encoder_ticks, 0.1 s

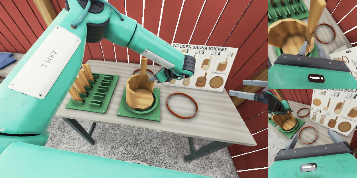R joints 122 101 -115 127 -74 43 -19, 495 -389 1064, 64 55 -53, 64 -77 -1, 110. L joints 114 -8 -122 87 -92 91 143, 604 -32 984, 45 53 -72, 80 -60 6, 38. Torso joints 599. Base. Camera 130 10 1389, 66 10 -74, 15 -99 0
3441,3201,737,3488,1207,2541,1830,110,3349,1955,665,3035,997,3084,3672,38,599,0,0,2048

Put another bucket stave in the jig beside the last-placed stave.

3441,3200,738,3489,1205,2541,1832,110,3390,1999,680,3130,972,3062,3654,38,599,0,0,2048
